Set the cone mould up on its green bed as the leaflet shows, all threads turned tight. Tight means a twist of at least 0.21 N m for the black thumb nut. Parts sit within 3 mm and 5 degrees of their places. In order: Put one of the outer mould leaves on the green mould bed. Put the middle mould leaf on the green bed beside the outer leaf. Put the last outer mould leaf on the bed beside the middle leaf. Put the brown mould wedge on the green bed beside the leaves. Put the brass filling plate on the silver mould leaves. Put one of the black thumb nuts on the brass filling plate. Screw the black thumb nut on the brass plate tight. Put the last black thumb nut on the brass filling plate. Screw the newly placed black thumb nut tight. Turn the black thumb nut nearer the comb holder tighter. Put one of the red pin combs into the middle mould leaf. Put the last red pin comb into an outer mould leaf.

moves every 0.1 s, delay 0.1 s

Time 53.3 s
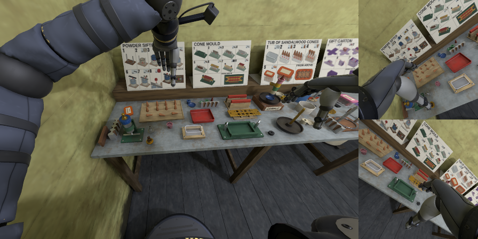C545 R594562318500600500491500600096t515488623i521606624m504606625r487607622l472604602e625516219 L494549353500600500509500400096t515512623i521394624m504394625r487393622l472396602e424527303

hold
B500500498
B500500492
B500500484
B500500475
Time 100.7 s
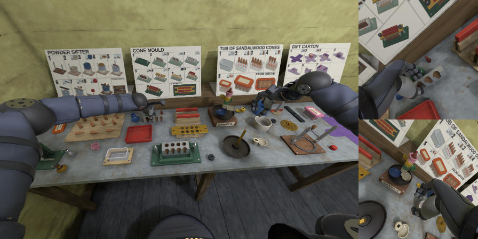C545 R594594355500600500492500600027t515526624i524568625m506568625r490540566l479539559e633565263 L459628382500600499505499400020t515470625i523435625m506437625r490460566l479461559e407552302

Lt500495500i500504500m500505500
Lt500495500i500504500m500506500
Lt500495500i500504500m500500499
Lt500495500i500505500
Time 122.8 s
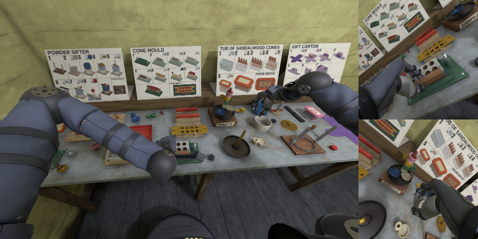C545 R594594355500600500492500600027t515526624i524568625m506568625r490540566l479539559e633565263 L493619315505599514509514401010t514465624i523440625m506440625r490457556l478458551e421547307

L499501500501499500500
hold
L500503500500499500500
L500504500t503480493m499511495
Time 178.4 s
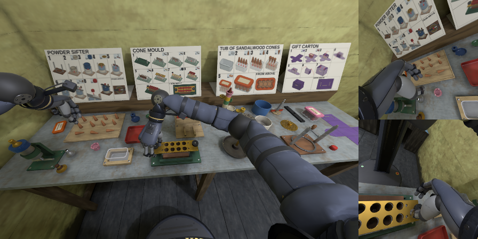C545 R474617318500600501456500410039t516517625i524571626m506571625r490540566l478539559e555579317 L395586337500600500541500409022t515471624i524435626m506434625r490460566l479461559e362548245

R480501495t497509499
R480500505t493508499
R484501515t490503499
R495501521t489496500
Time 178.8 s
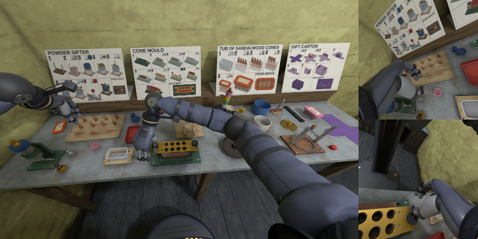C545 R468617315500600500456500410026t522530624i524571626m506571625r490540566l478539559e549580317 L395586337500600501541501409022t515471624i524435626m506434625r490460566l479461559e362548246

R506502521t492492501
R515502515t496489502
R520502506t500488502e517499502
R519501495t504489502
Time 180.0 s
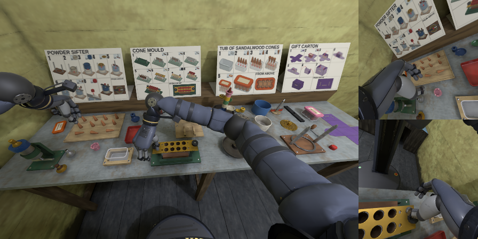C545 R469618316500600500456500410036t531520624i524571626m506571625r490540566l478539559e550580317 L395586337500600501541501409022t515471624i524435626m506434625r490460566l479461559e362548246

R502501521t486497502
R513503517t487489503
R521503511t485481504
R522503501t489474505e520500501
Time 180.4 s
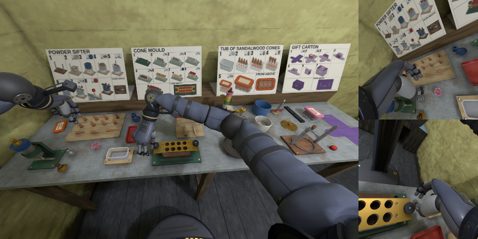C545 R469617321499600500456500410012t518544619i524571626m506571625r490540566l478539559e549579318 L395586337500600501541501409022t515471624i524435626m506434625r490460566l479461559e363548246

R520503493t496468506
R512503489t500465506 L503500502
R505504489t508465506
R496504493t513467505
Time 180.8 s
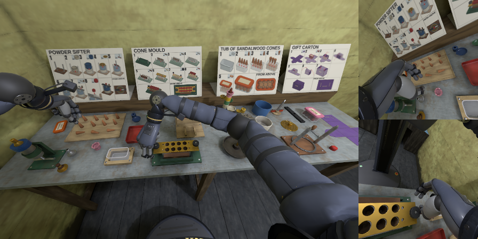C545 R473617317499600501457500409021t495535619i524571626m506571625r490540566l478539559e555579318 L395587337500600501541501409022t515471624i524435626m506434625r490460566l479461559e364548246

R490505500t518471504
R488505510t521476503
R491505518t521481502 L500500500
R500505523t522483501 L500500501
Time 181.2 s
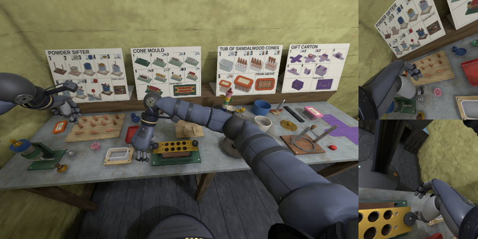C545 R468617315499600501458500409038t505518623i524571626m506571625r490540566l478539559e549579318 L395586337500600501541501409022t515471624i524435626m506434625r490460566l479461559e363548246

R509503521t521489500
R517501513t515499500
R519500506t498512501
R513499504t490517501 L499500499
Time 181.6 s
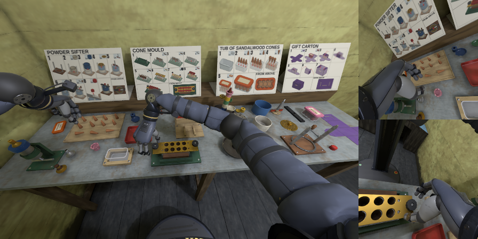C545 R470618322500600500457500410053t528503624i524571626m506571625r490540566l478539559e549579317 L395586337500600500541500409022t515471624i524435626m506434625r490460566l479461559e363548245

R506499506t489516500
R502499505t493510499
Rt496505499 L501500500
hold
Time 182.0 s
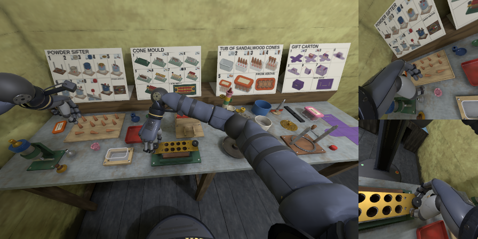C545 R473618324500600500456500410035t517520625i524571626m506571625r490540566l478539559e552579317 L395587337500600501541501409022t515471624i524435626m506434625r490460566l479461559e363548245

hold
R500500500
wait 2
R499500499
R498500497
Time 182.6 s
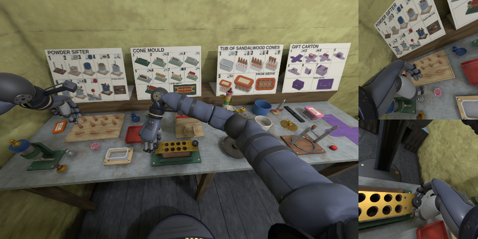C545 R473618324500600500456500410033t515523624i524571626m506571625r490540566l478539559e552579317 L395586337500600501541500409022t515471624i524435626m506434625r490460566l479461559e363548245

R499501495500500499500
R501501494
R504500490e507501500
R506500486e511501500
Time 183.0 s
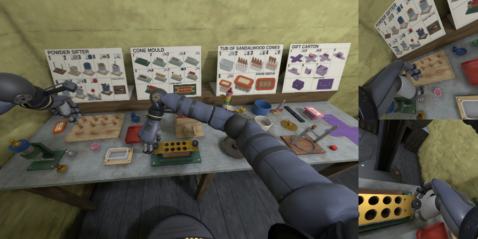C545 R473618322500600501456501410037t513519625i524571626m506571625r490540566l478539559e552579317 L395587337500600501541500409022t515471624i524435626m506434625r490460566l479461559e363548245

R502501482t503505500e508501500
R495501481t503507500e500504499
R486500486t501509499e491502499
R480500493t498511499
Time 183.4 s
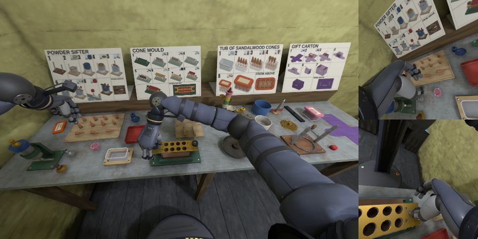C545 R473618316501600501456501410039t519517625i524571626m506571625r490540566l478539559e554579317 L395586337500600501541501409022t515471624i524435626m506434625r490460566l479461559e362548245

R480500504t494510498
R484501513t491505499
R493501520t489497500
R504502521t491492501
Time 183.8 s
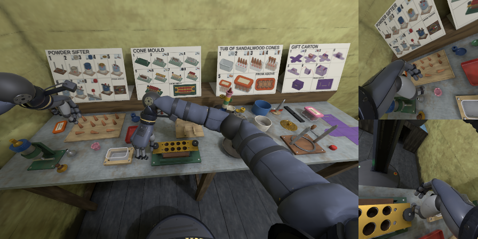C545 R467618318501600500456501410022t518534622i524571626m506571625r490540566l478539559e548579317 L395586337500600501541501409022t515471624i524435626m506434625r490460566l479461559e363548246

R514502516t494489502
R520501508t498488502
R520500497t502489502
R517500490t506492502
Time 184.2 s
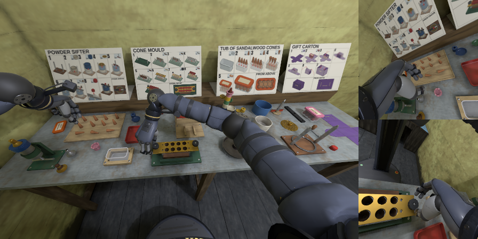C545 R472618322500600501457501410033t505523623i524571626m506571625r490540566l478539559e550578317 L395587337500600501541500409022t515471624i524435626m506434625r490460566l479461559e363548245

R514500490t510498501
R509500496t510503501
R499499507t507505500
R490499516t502504500
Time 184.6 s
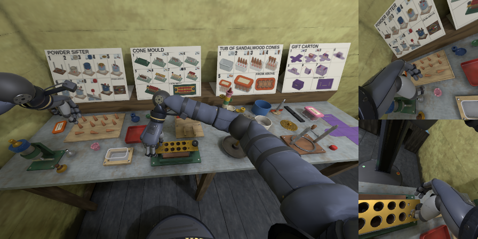C545 R476618320500600501457501410038t515518625i524571626m506571625r490540566l478539559e556580317 L395586337500600501541501409022t515471624i524435626m506434625r490460566l479461559e362548245

R491499514t500504500
R496500506
Rt499501500
hold
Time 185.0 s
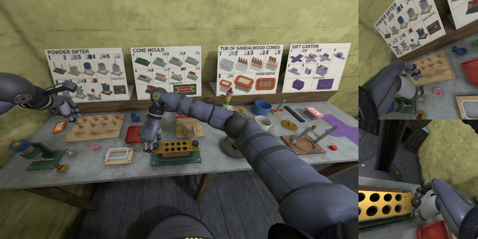C545 R473618324501600500457500410034t516522625i524571626m506571625r490540566l478539559e551578317 L395586337500600501541500409022t515471624i524435626m506434625r490460566l479461559e363548245

hold
hold
R500499500500501500500t500506500i500495500m500497501
R500498500500502500500t500512500i500488500m500489501
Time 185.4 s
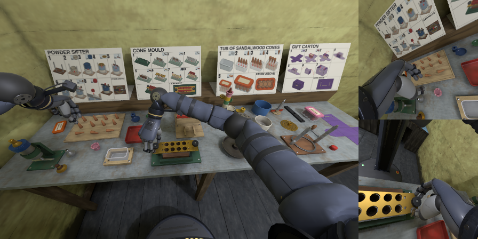C545 R473618324501600500456501410034t515522625i524571626m506571625r490540566l478539559e551578317 L395586337500600501541500409022t515471624i524435626m506434625r490460566l479461559e363548245

R500498500500503500500t500510498i499495499m500497499
R501499500500505500500t500501499i500498499m500497499
R501500500500508500500t501512497i499492498m500494498
R500499500500513501500t503524492i498485496m500488496r500500497l501500497e514500500
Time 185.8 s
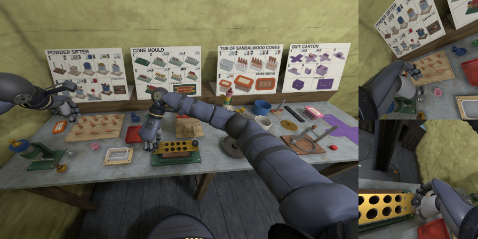C545 R473618324501600500451501413024t515527624i524567625m506566625r490540566l478539559e552579317 L395586337500600501541500409022t515471624i524435626m506434625r490460566l479461559e363548245

R500499500500524501500t504534486i497481494m499483493
R501499500500536500500t505534486r500500497
R501499500500545500500t504526491i497485495m499489495r500500497l501500498
R500499500500551500500t505524492i498486496m500490496l501500498
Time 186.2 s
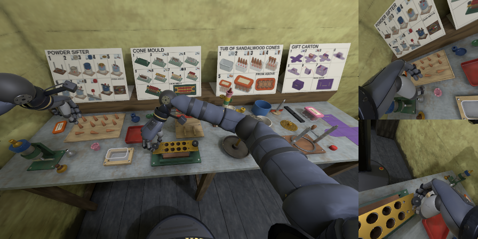C545 R473618324501600500420501440019t514530624i524565626m505564625r490540563l479539557e562580316 L395587337500600501541500409022t515471624i524435626m506434625r490460566l479461559e363548245

R500499500500551501500t505527490i497484495m500488495r500500497l500500498
R500499500500548501500t506531488i497482494m500487494r500500497l500500498
R500499500500547500500t506533486i497481493m500486493l500500498e511505496
R500499500500548500500m500486494r500501498l500501498
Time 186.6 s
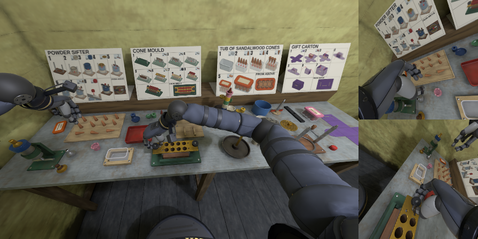C545 R473618324500600500400500508020t514529624i524565626m506563625r490540559l479539554e575581314 L395587337500600501541500409022t515471624i524435626m506434625r490460566l479461559e363548245

R500499499500549500500r500501498
R499499499500551500500l500501499
R499499500500554499500
R499499500500555499500t508532487i495483494r499501499l500501499
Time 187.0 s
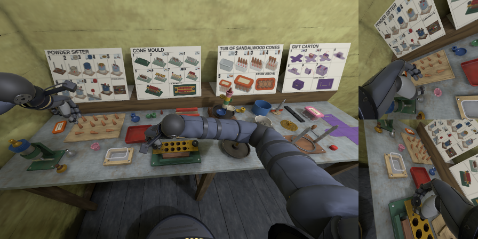C545 R473618324500600499432500573019t512530624i526564626m507564625r490541557l479540552e571585313 L395586337500600501541500409022t515471624i524435626m506434625r490460566l479461559e363548245

R499499500501555499500e451496505
R499499500500555499500t509531488i496484494r500502499l500501499e451474511
R499499500500554499500e451462511
R499499500500551498500t510530488m499486494e454447510
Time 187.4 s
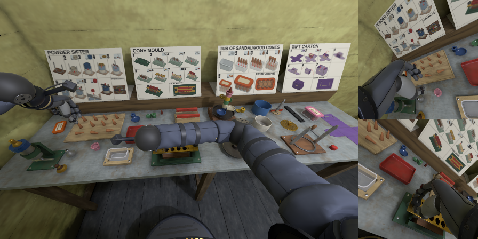C545 R473618324499600499505501600019t512529624i524564626m507564625r490542556l478542551e553584316 L395586337500600501541501409022t515471624i524435626m506434625r490460566l479461559e363548245

R500499501500545498500e460445506
R501498501500528498500t513530488r499501500e477465502
hold
hold
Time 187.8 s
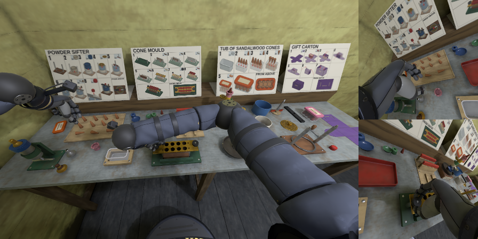C545 R473618324500600500553500585019t510530624i524563625m507564625r490543556l478542551e539566318 L395587337500600501541501409022t515471624i524435626m506434625r490460566l479461559e363548245

Rt515531488
R501499500500502500500t515532487i497484494m499485493
R500499500500505500500t516533486i497483494m499484493e497495500
R500499501500509499500e491490499
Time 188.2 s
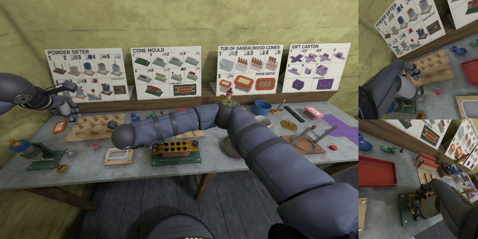C545 R473618324500600500554500584019t510529624i524563625m507564625r490543556l478542551e538565318 L395587337500600501541500409022t515471624i524435626m506434625r490460566l479461559e363548245

R500499501500514499500e487488498
R500499501500518500500t517534485e488485498
R500499500500520500500e486487497
R500498500500519500500e488489497
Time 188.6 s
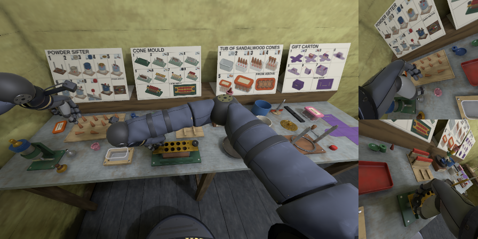C545 R473618324500600500570500572019t510529624i525563625m507564625r490543556l478542551e534560318 L395586337500600501541501409022t515471624i524435626m506434625r490460566l479461559e363548245

R500498501500512500500
Rt519534485i496483493m498483492
hold
hold
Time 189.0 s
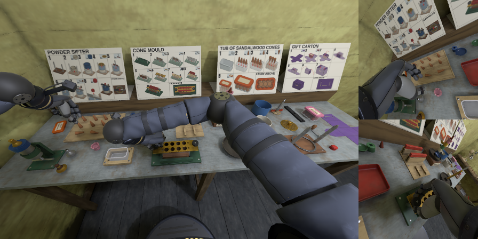C545 R473618324500600500579500562019t511529624i525563625m507564625r490543556l478542551e531558317 L395586337500600501541501409022t515471624i524435626m506434625r490460566l479461559e363548245

R500499500t513525491i497488496m498488495
R499499500t505508499i499496499m500496499
R499498500t500499500i500501500m501501500
R499497500t501498500i500502500m501502500
R499494500t502497500i500503500m500503500e499492500
R500491500t502496500i500504500m500504500
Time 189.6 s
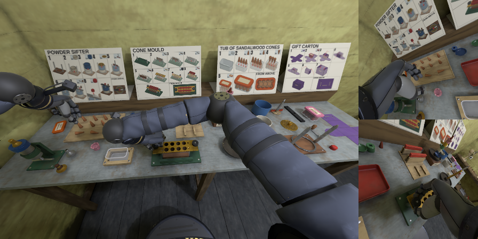C545 R473617324500600501579500561023t509527624i525564626m507566626r490543556l478542551e531558317 L395586337500600501541501409022t515471624i524435626m506434625r490460566l479461559e363548245

R502489499500497500500t503488500i499512500m500512499r500500503l500499501
R504489499500493500500t503489500m499510500r500498506l501498505
R507491501500485500500t503493500m499506500r501496505l500498504
R509494501500478499500t502499500r500498505l501499506
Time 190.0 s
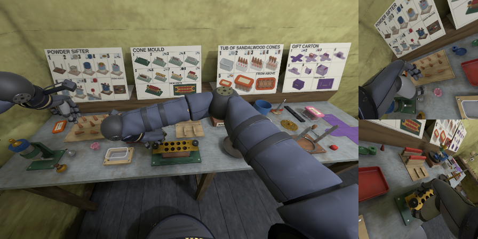C545 R474613324500600501576500565043t513517624i525575626m507577625r490543559l478541552e532553317 L395586337500600501541500409022t515471624i524435626m506434625r490460566l479461559e363548245

R512496501500472499500r500501503e527477505
R514496501500468500500t501501500r500501503l501500504e533470504
R516497500499465500500r500500502e539475503
R516498500499465500500e544491503
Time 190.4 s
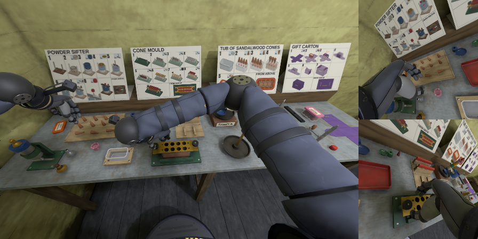C545 R478611325500600501545499589046t514516624i524577626m506578626r490541564l479539558e543545319 L395586337500600501541500409022t515471624i524435626m506434625r490460566l479461559e363548245

R516498501500465500500i499500500r500499501
R516499501500465500500
R516499501500465500500
R516499501500465500500
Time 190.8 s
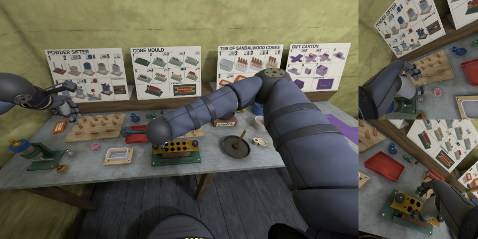C545 R485610325500600500494500600046t515516624i524577626m506578626r490540566l479539560e562542319 L395586337500600501541500409022t515471624i524435626m506434625r490460566l479461559e363548245

R516500501500465500500e550496488
R516500501499465500500
R516499501499465500500
R516499502499465500500
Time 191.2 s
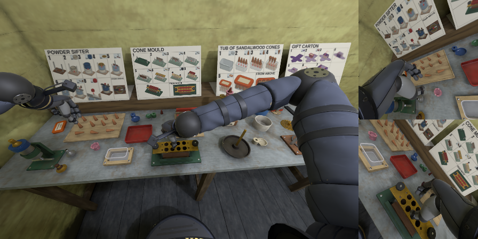C545 R492610325501600500445500584046t515516624i523577626m506578626r490540566l479539560e583540315 L395586337500600501541500409022t515471624i524435626m506434625r490460566l479461559e363548245

R516500501499465500500e531493484
R515500501499466501500e522491486
R513500502500468501500
R513500503500470500500
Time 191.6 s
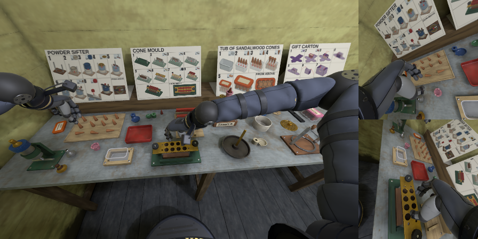C545 R498610325501600500411501545046t515516624i523577626m506578626r490540566l479539560e596539308 L395586337500600501541501409022t515471624i524435626m506434625r490460566l479461559e363548245

R513500502500469500500e513523496
R514500501500466500500e513537498
R516500501500464500500
R516500501500464500500
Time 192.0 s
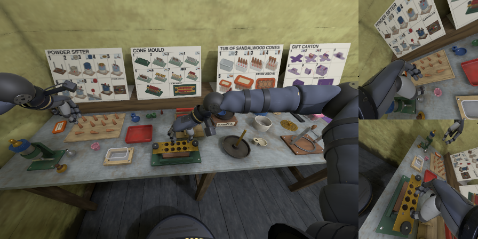C545 R504610326501600500400501501046t515516624i523577626m506578626r490540566l479539560e602547306 L395586337500600501541500409022t515471624i524435626m506434625r490460566l479461559e363548245

R515500500500464500500
R515500501500464500500
R515501501500464500500e486506510
R515501501500465499500e484503510
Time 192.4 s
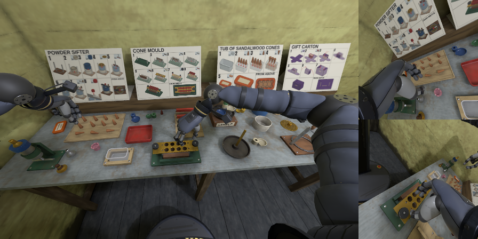C545 R511610327500600500413500450046t515516624i523577626m506578626r490540566l479539560e601555307 L395587337500600501541501409022t515471624i524435626m506434625r490460566l479461559e363548245

R514501501500467499500e483501510
R512502501500471499500e484501509
R510503501500477499500e488501506
R508504501500484499500e492501504
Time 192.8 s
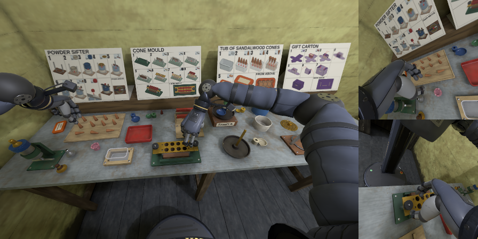C545 R517610327500600500446500416046t515516624i523577626m506578626r490540566l479539560e594555311 L395586337500600501541501409022t515471624i524435626m506434625r490460566l479461559e363548245

R505504501500490500500
R503502500
hold
R500500500
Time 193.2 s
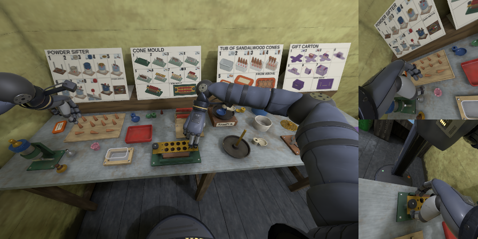C545 R519612327500600500461500408046t515516624i523577626m506578626r490540566l479539560e592556312 L395586337500600501541501409022t515471624i524435626m506434625r490460566l479461559e363548245

hold
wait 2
R500503500500499499500t500509500i500491500m500491500
R500507501500498499500t500512500i500488500m500487500
R500510501t500512500i500487500m500487500
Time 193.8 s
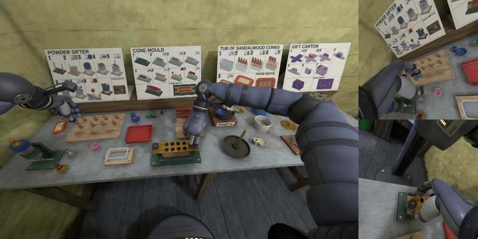C545 R519612327500600500461500408043t515518624i523575626m506576626r490540566l479539560e592556312 L395586337500600501541501409022t515471624i524435626m506434625r490460566l479461559e363548245

R500511501500500500500t500511500i500494500m500494500
R500510500500503500500t500503500i500494500m500494500
R500508500500505500500t500504499i500496499m500496499
R500508500500509500500t500506498m500495498r500500498l500500499
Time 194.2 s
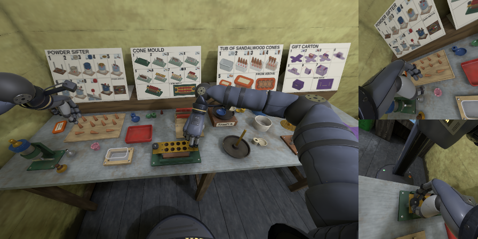C545 R519615328501600500461500408021t515528625i524564626m506564626r490540566l479539560e591558313 L395586337500600501541501409022t515471624i524435626m506434625r490460566l479461559e363548245

R501508501500514500500t501508498m500497498l500500498
R501508501500525500500i499498499r500501498e519499490
R501507501500535500500r500501498l500500498
R501507500500544500500t503509498i499497499m499495499
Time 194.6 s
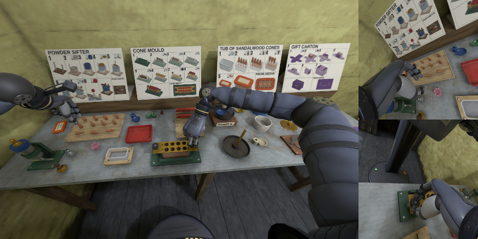C545 R519616328501600501441501419021t514527624i524563625m507564625r490540564l479539558e596557310 L395586337500600501541501409022t515471624i524435626m506434625r490460566l479461559e363548246

R501507501500548500500t503510497i499496499r500500498l500500498
R501507501500549500500t504512497m499494498e530492477
R501507501500549501500e524489479
R501506501499544501500t504513497i499494498m500492497r500501499e520488482
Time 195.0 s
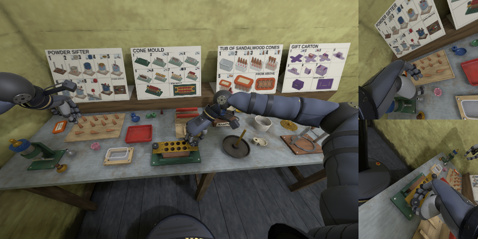C545 R519616328502600501404502472021t514528623i524563625m506565625r490541562l478540556e609555301 L395586337500600501541501409022t515471624i524435626m506434625r490460566l479461559e363548246

R501506500499538501500t504514496i499493498l501501499
R501507500500536500500t505515496m500491497r500501499
R501507500500536500500t505517496r500500499e506502495
R501506500500536500500e502511499
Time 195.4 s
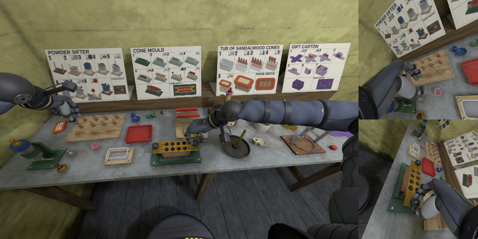C545 R519616328501600501405501530020t513528623i524563625m507564625r490542561l479540555e615550296 L395586337500600501541501409022t515471624i524435626m506434625r490460566l479461559e363548246

R501507500499537500500t506519495i498492498m499490497r500500499l500500499e498511504
R501507500500541500500
R501507500500545500500t507519495m499489496r500500499l500500499
R501507500500549500500
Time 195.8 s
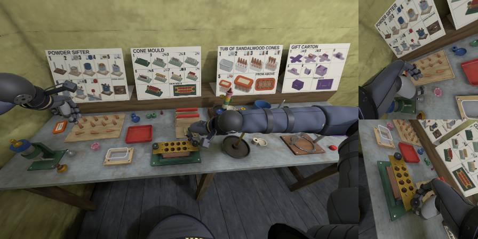C545 R519616328501600500434501575019t513529623i524563625m506565625r490542560l479540554e613554297 L395587337500600501541501409022t515471624i524435626m506434625r490460566l479461559e363548246

R501507500500551500500e462512530
R501507500500551500500e455510531
R501507500500548500500t509519494i498491497m499488495r499501499
R501506499500531499500
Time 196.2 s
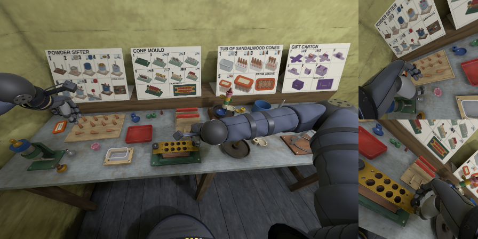C545 R519616328500600500500500600019t511529623i524562625m506565625r490541559l479540554e599557308 L395586337500600501541501409022t515471624i524435626m506434625r490460566l479461559e363548246

Rt512519494
Rt514514497i499495499m500490497
Rt511507499i499498499m500493497r500499501
R502507499499504500500t509504500i499498500m500494498r500499502l500500501
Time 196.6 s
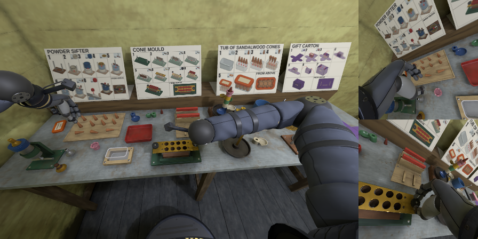C545 R519615328500600501526499597018t510530623i524562625m505565625r490542559l479541554e592559312 L395585337500600501541501409022t515471624i524435626m506434625r490460566l479461559e363548246

R502507499499514500500e488498506
R502506499499525500500r500500502l501499502e475487511
R502506499499530499500t509507499i498497499m500493498e469480512 Le500498500
R501503500500529499500t508509498i498494498e469478510
